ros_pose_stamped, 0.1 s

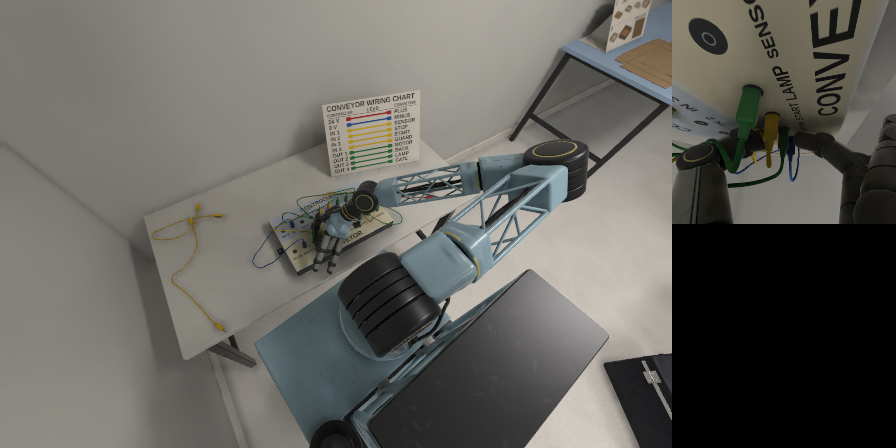R 445 -82 57, 28 58 -77, -90 43 0, 23, tips 0 -25 158, 30 125 157, 0 22 161, -30 122 159. Base. Head -37 58. Camera -4 161 970, 43 -32 -85, -60 -80 0
pose: {position: {x: 0.4454, y: -0.0820, z: 0.0566}, orientation: {x: -0.502, y: 0.795, z: 0.180, w: 0.289}}
gripper: {position: 0.0230}
thumb: {thumb_x: 0.0000, thumb_y: -0.0246, thumb_z: 0.1580}
index: {index_x: 0.0303, index_y: 0.1245, index_z: 0.1572}
middle: {middle_x: 0.0000, middle_y: 0.0216, middle_z: 0.1607}
ring: {ring_x: -0.0303, ring_y: 0.1224, ring_z: 0.1591}
base: {forward: 0.0000, left: 0.0000, turn_left: 0.000}
head: {pan: -0.646, tilt: 1.009}

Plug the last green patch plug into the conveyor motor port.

pose: {position: {x: 0.4451, y: -0.0957, z: 0.0927}, orientation: {x: -0.501, y: 0.797, z: 0.179, w: 0.288}}
gripper: {position: 0.0254}
thumb: {thumb_x: 0.0000, thumb_y: -0.0270, thumb_z: 0.1586}
index: {index_x: 0.0303, index_y: 0.1249, index_z: 0.1572}
middle: {middle_x: 0.0000, middle_y: 0.0216, middle_z: 0.1596}
ring: {ring_x: -0.0303, ring_y: 0.1256, ring_z: 0.1560}
base: {forward: 0.0000, left: 0.0000, turn_left: 0.001}
